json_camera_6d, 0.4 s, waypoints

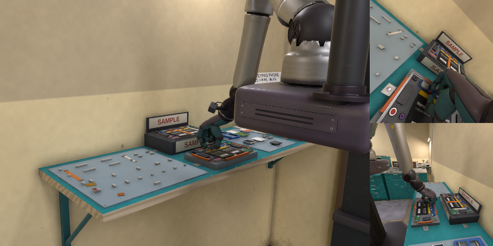R 84 92 1150, -2 98 22, -68 -17 71, 4, tips 17 33 107, 18 61 107, 7 44 74, -10 40 67, -21 39 60. Base. Camera 355, 3 -98 -21
{"arm": {"position": [0.084, 0.092, 1.150], "rotation": [-0.731, 0.131, -0.669, -0.682, -0.172, 0.711], "gripper": 0.004, "thumb": [0.017, 0.033, 0.107], "index": [0.018, 0.061, 0.107], "middle": [0.007, 0.044, 0.074], "ring": [-0.010, 0.040, 0.067], "little": [-0.021, 0.039, 0.060]}, "base": [0.000, 0.000, 0.000]}

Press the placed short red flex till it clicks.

{"arm": {"position": [0.085, 0.096, 1.151], "rotation": [-0.761, 0.126, -0.636, -0.648, -0.177, 0.741], "gripper": 0.004, "thumb": [0.018, 0.032, 0.107], "index": [0.018, 0.061, 0.108], "middle": [0.006, 0.044, 0.074], "ring": [-0.010, 0.040, 0.067], "little": [-0.021, 0.039, 0.061]}, "base": [0.000, 0.000, 0.000]}
